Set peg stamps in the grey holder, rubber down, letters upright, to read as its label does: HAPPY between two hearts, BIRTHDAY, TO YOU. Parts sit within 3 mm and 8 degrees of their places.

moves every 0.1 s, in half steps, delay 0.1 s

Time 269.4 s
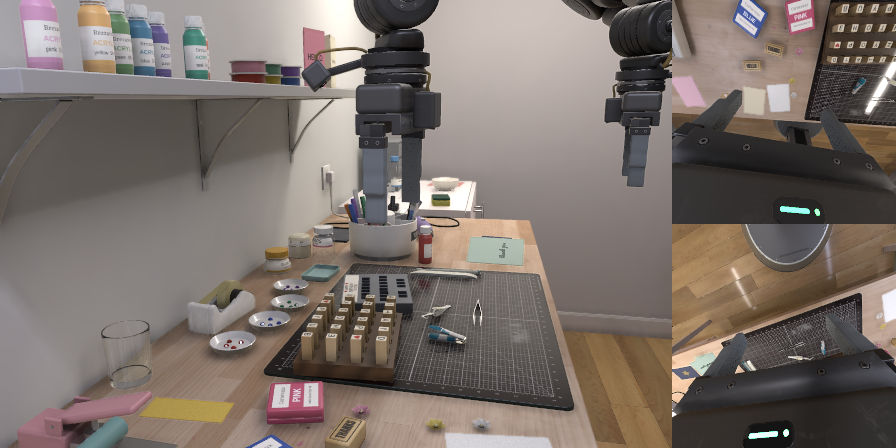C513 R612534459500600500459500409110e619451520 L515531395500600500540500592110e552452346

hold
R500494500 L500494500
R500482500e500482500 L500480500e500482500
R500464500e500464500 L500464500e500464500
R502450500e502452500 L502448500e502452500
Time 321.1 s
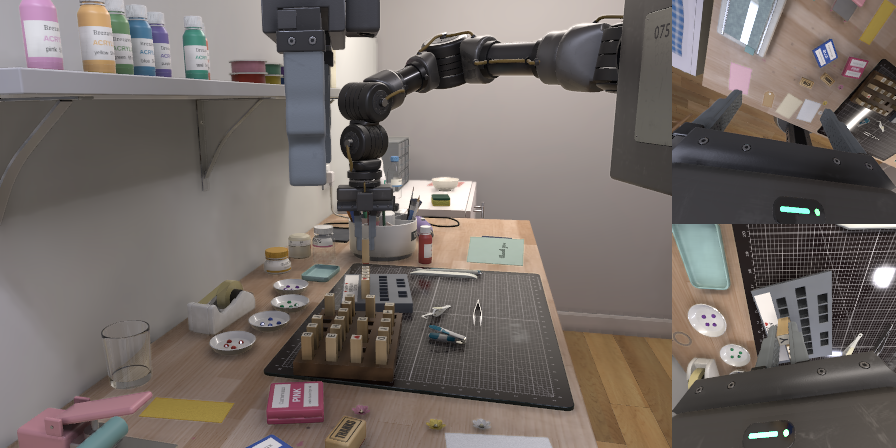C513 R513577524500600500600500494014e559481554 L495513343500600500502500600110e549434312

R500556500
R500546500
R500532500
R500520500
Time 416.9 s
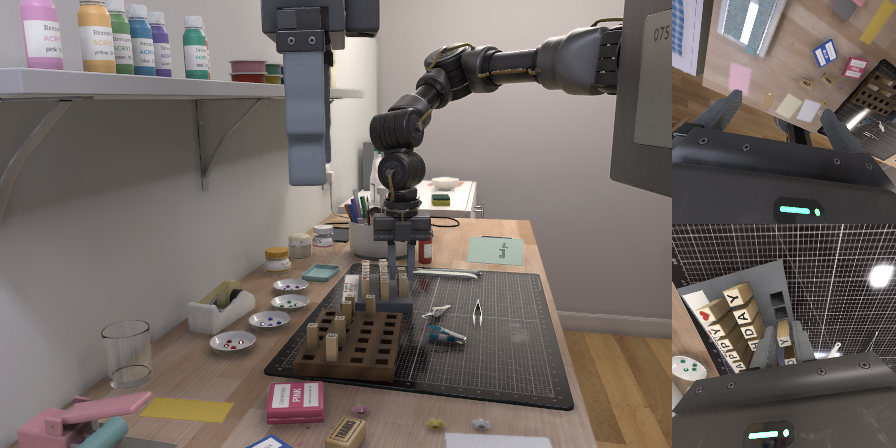C513 R531590516500600500600500493024e562487556 L495513343500600500502500600110e549435312

R500498500
R500492500
R500482500
R498460498
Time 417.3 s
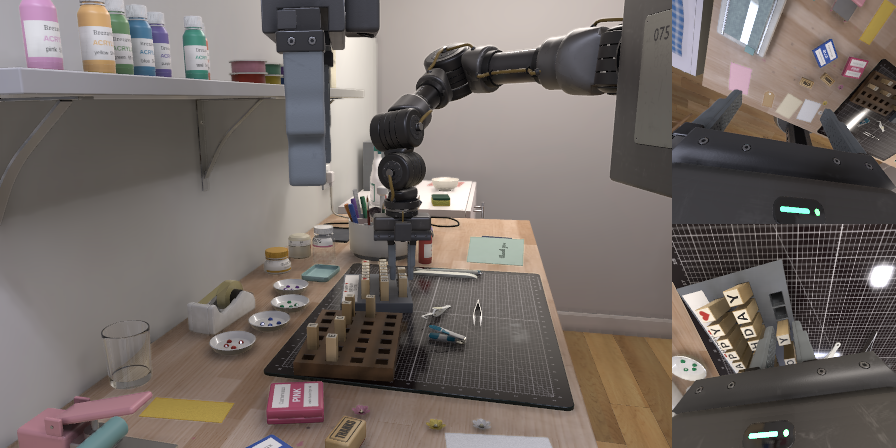C513 R531589516500600500600500494024e562487557 L495513343500600500502500600110e549435312

R496442492500498500500
R485444468500480500500
R473460443500458500500
R464478425500430500500e437474443
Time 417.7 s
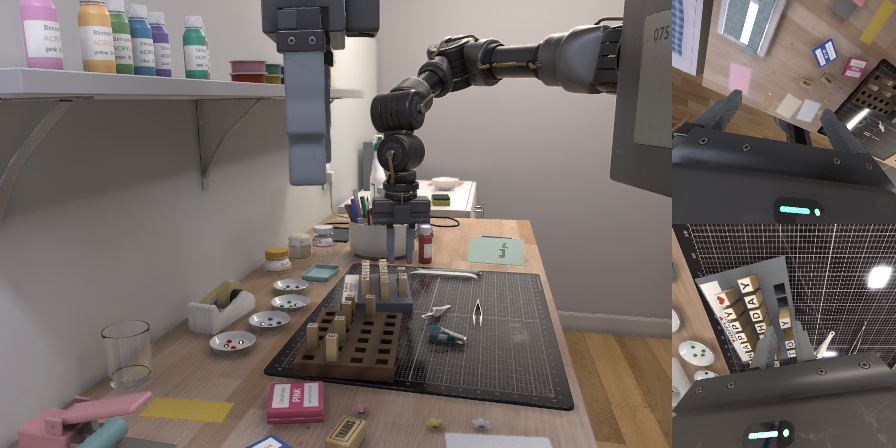C513 R529580514500600500600500498024e562482556 L495513343500600500502500600110e549435312

R460492419500408500500
R460498419500394500500
R460502419500392500500
R460500419500392500500
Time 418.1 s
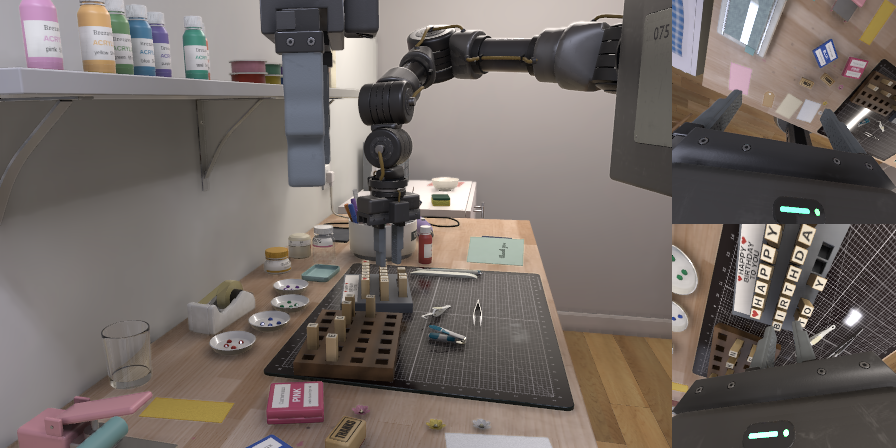C513 R522577498500600500584500555024e549479544 L495513343500600500502500600110e549435312

R460500419500392502500e446486421
R460498419500392502500e450486417
R460498419500392500500e454486413
R460500419500392500500e460488415
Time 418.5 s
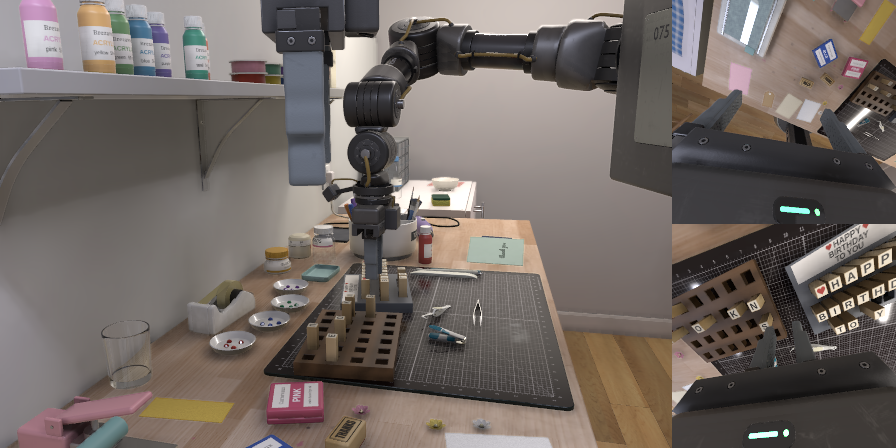C513 R513577481500600500523500597024e538477527 L495513343500600500502500600110e549434312

R460500421498392500500e466488417
R460500421498392500500e470488415
R462500423500392502500e474488411
R467504431500392502500e480490418
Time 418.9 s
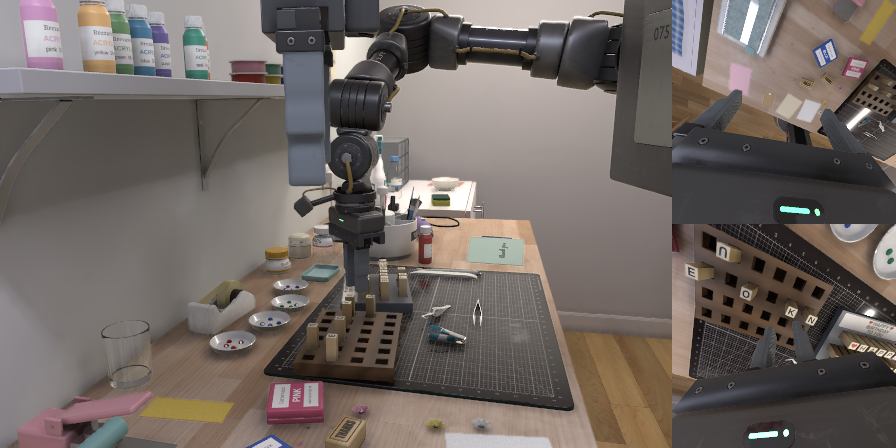C513 R505577465501600500449500586024e530474510 L495513343500600500502500600110e549434312

R473510445498394502500
R481516462498414500500e491510460
R490518480500438500500e494520478
R496514492500468500500
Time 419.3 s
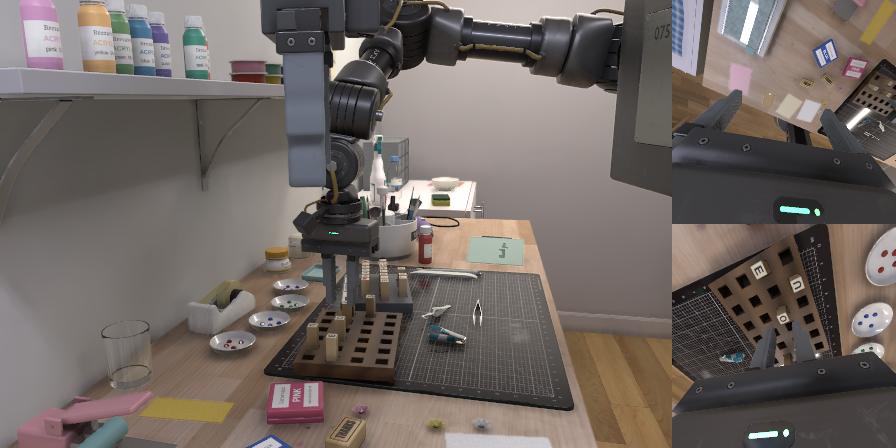C513 R500579453500600500405500532024e527474496 L495513343500600500502500600110e549435312

R498508498
hold
R502500500500500500500
hold
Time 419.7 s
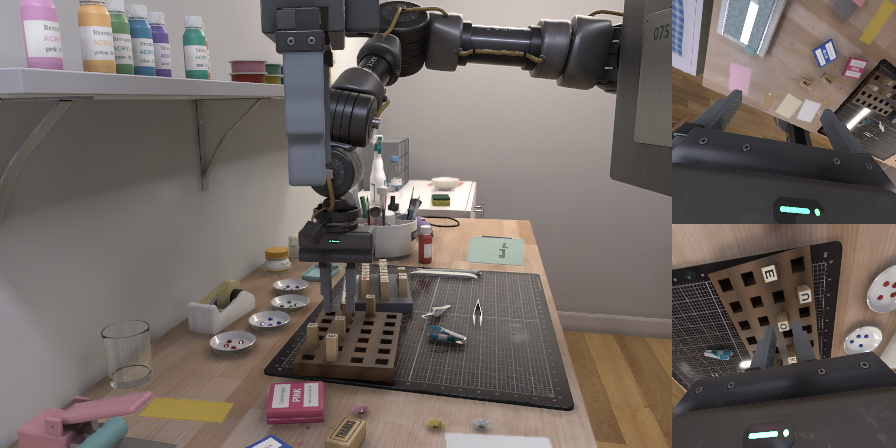C513 R499581452500600500402500518024e526476494 L495513343500600500502500600110e549434312

R500500502
hold
hold
hold
R500516500
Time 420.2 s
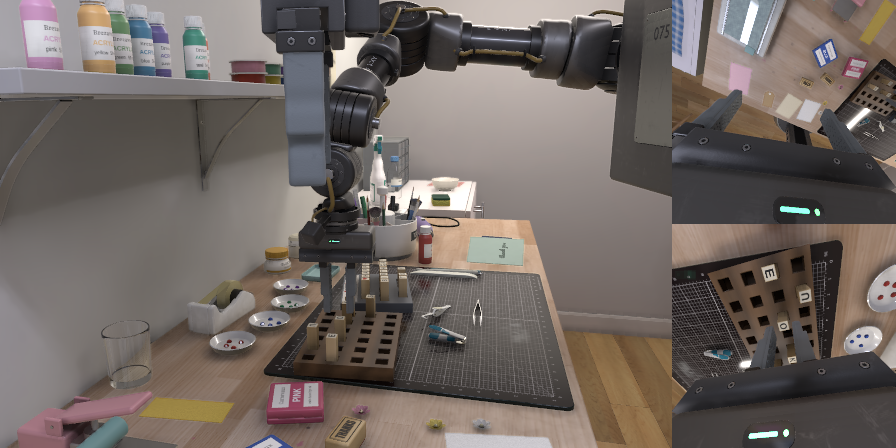C513 R499581452500600500402500518024e526476494 L495513343500600500502500600110e549434312

R500532500
R502540500
R500536500
R500524500
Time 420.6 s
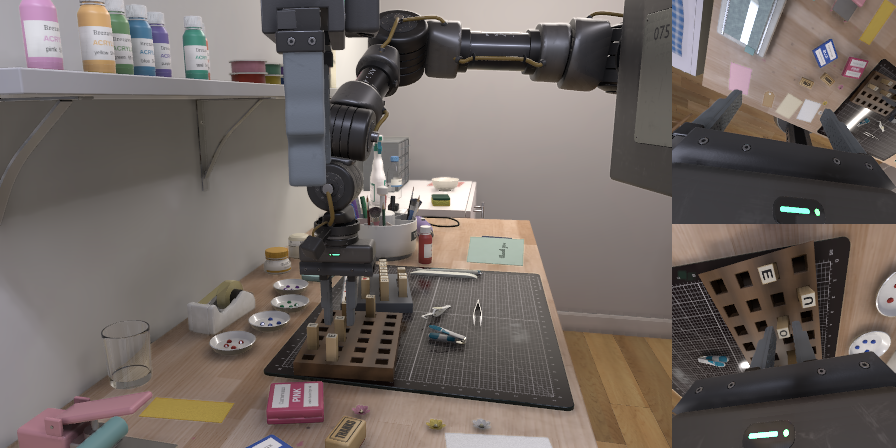C513 R499587452501600500402500518024e526480494 L495513343500600500502500600110e549434312

R500512500500500502486
hold
hold
hold
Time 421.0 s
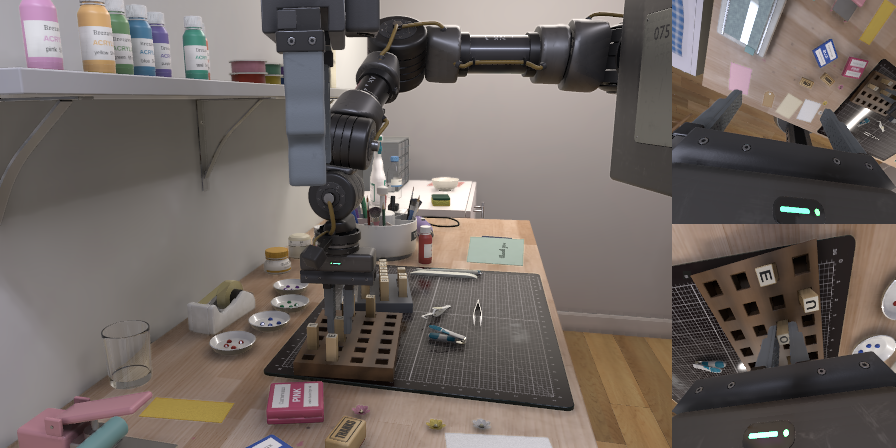C513 R499590452500600500402500518014e526482493 L495513343500600500502500600110e549434312

R500498500
R500492500500500500496
R500480500500500500505
R500454500
R502432504500502500500
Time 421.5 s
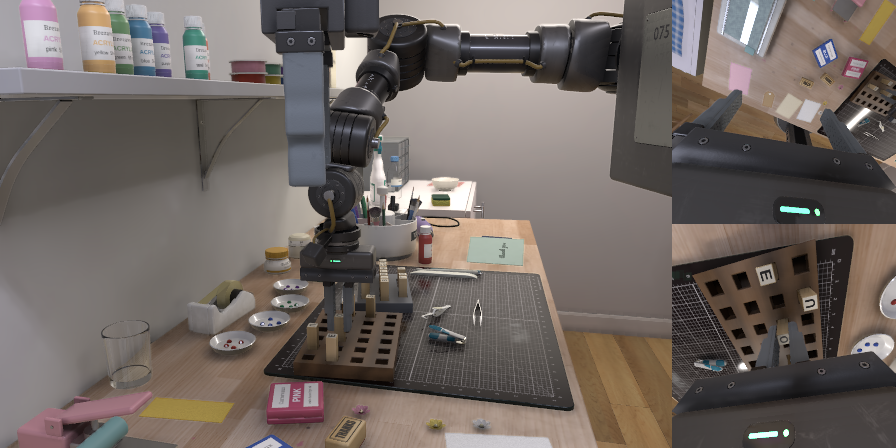C513 R499588452500600500402500518014e526481494 L495513343500600500502500600110e549434312

R510420520500518498500
R521426542500542498500
R531450565500570500500
R538476585500594500500e528490591
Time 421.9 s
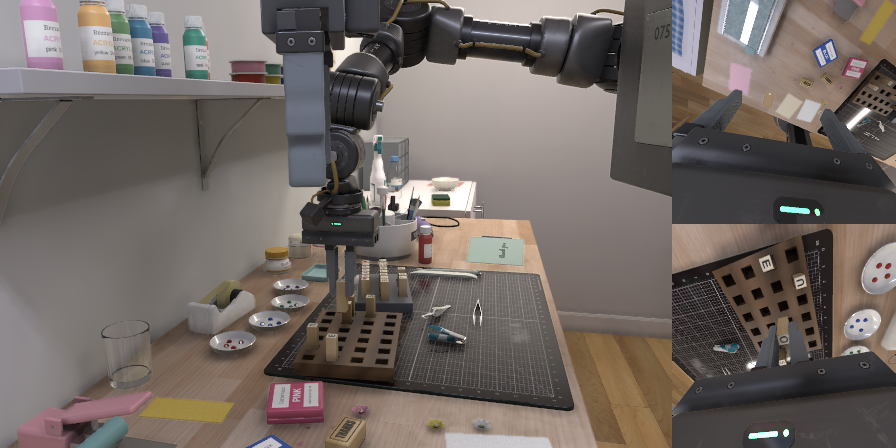C513 R501574456500600500405500531014e528471501 L495513343500600500502500600110e549434312

R542494593500606498500e532504595
R542500593500610498500e538508597
R542500591500608500500e544512597
R542500591500608500500e548512591
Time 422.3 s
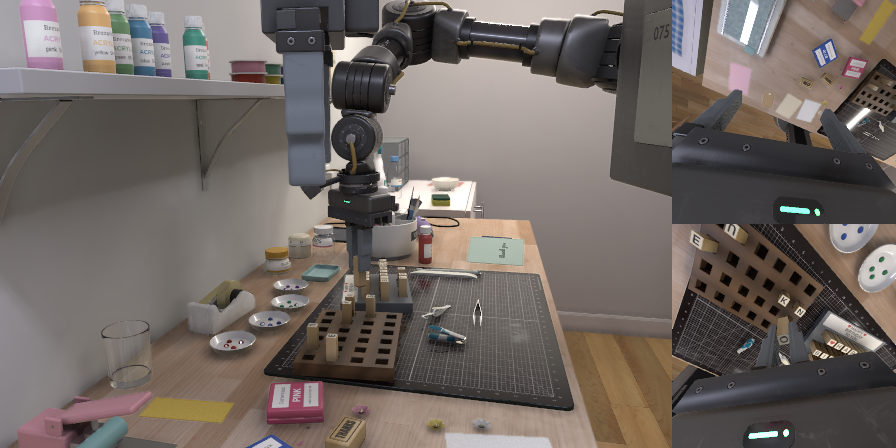C513 R509571474500600500448500585014e535471520 L495513343500600500502500600110e549435312

R544500591500608498500e552510585
R544500593500608498500
R542500593502608500500
R542500593502608500500
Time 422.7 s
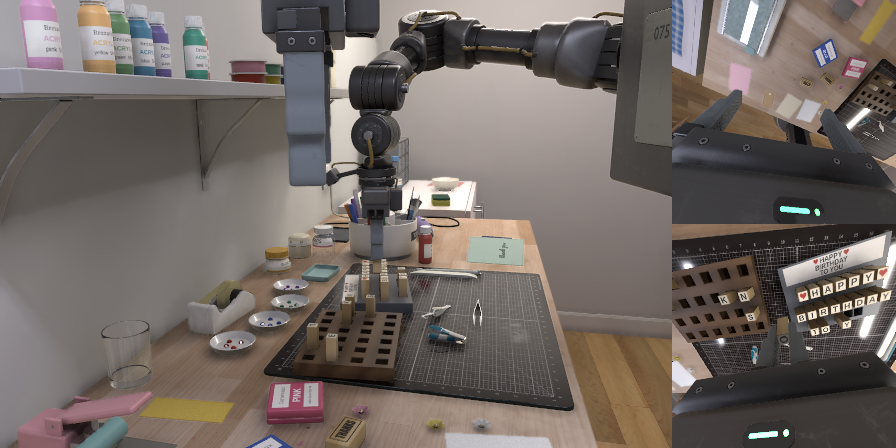C513 R518571492500600499521501598014e546473539 L495513343500600500502500600110e549435312

R542500589500608498500
R540500585500608498500e571508566
R536502575500608500500e563508551
R529506563502604500500e555510543
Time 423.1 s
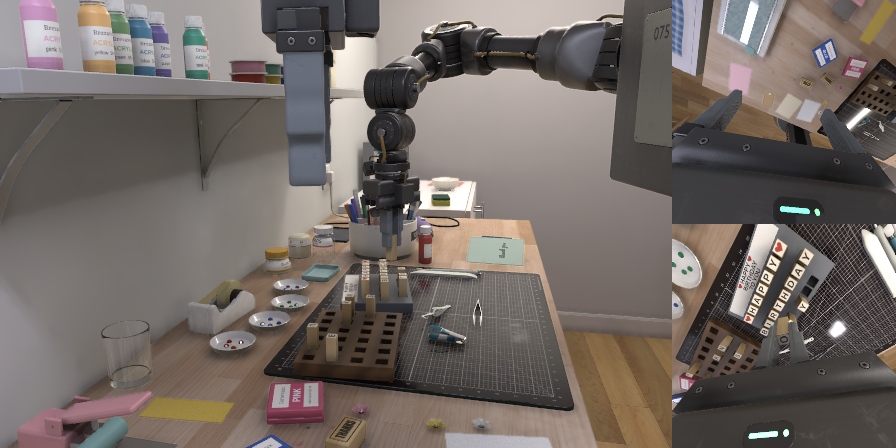C513 R526571511500600500583500556014e560476554 L495513343500600500502500600110e549434312

R521512546500584498500e539514529
R513516528500560498500
R506514512500532500500
R502508504
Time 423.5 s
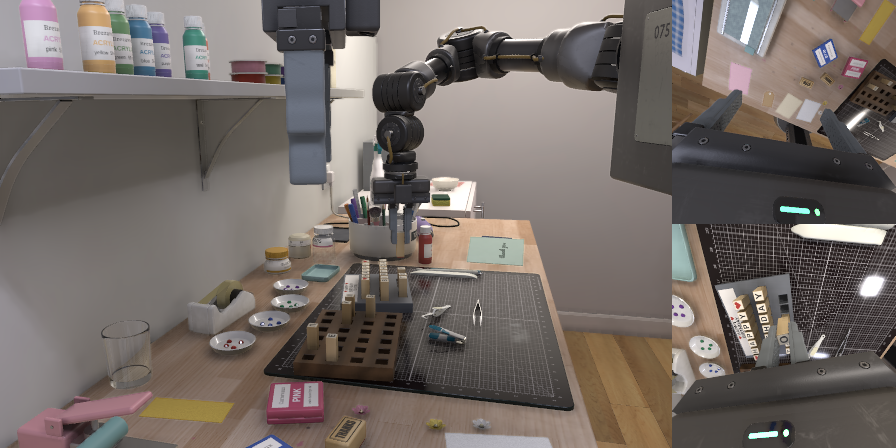C513 R531573521500600500600500498014e569478561 L495513343500600500502500600110e549434312

hold
R500500498
hold
hold
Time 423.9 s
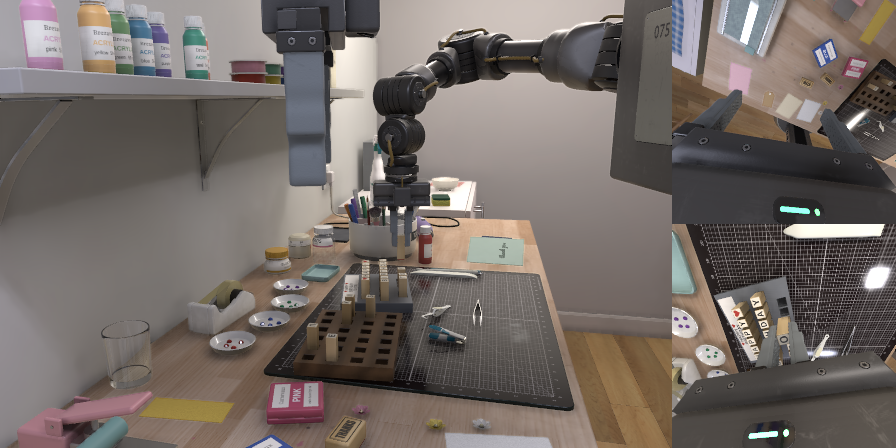C513 R531574522500600500600500493014e569479561 L495513343500600500502500600110e549434312

hold
R500512498
R500526494
R500546496
R500556498
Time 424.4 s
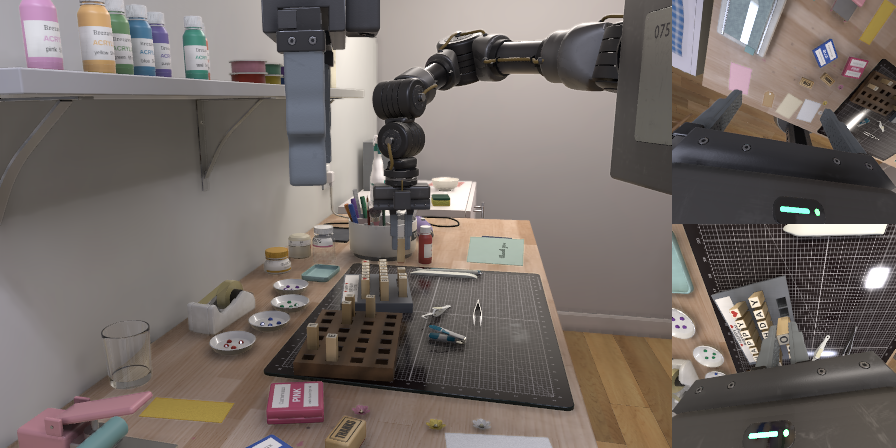C513 R531576521500600500600500494014e568481561 L495513343500600500502500600110e549434312

R500556500
R500546498
R500532500
R502520500500502500510
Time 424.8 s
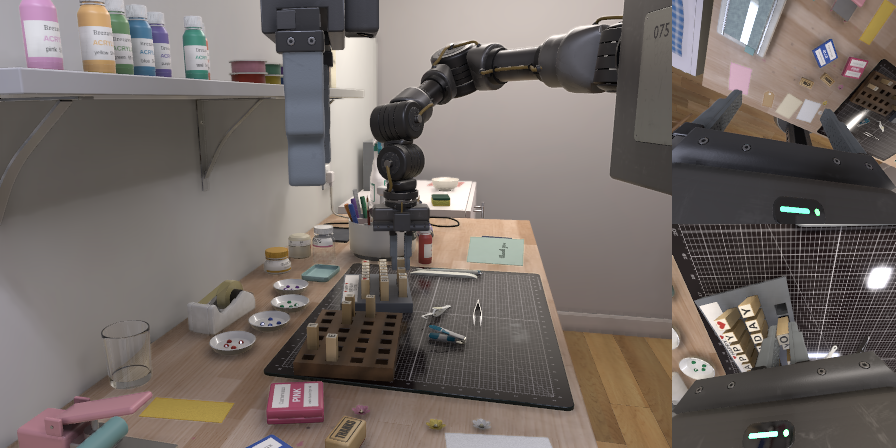C513 R531587521500600500600500494014e566486559 L495513343500600500502500600110e549434312

R502510500
hold
hold
R500498500
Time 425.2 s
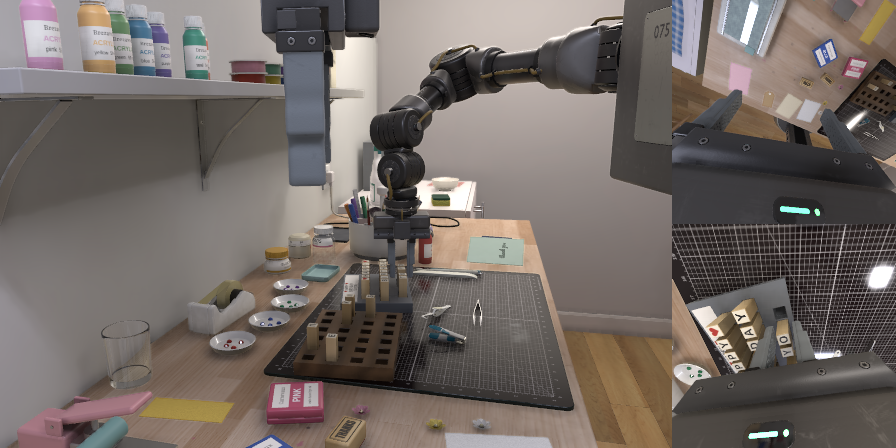C513 R531590521500600500600500493024e566488559 L495513343500600500502500600110e549434312

R500492500
R498480498
R496454494e500468498
R492434484500496500500
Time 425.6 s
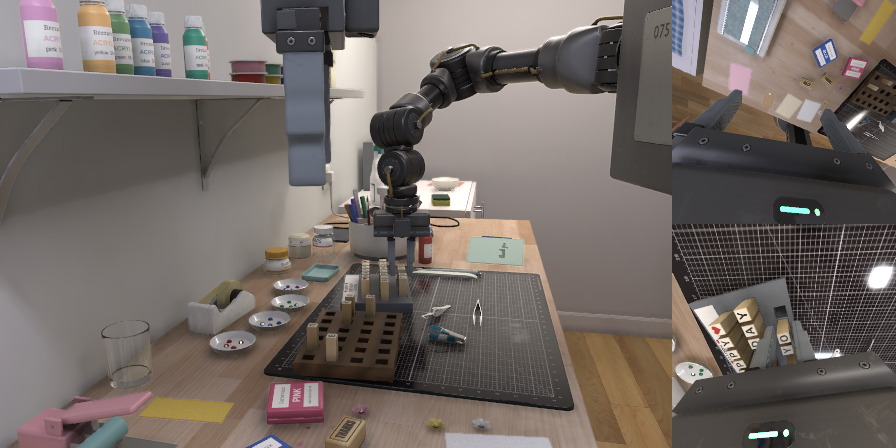C513 R531588521500600500600500493024e566487559 L495513343500600500502500600110e549434312

R477442456500480500500
R460464427500458500500
R450486409502428500500
R446496405502406500500
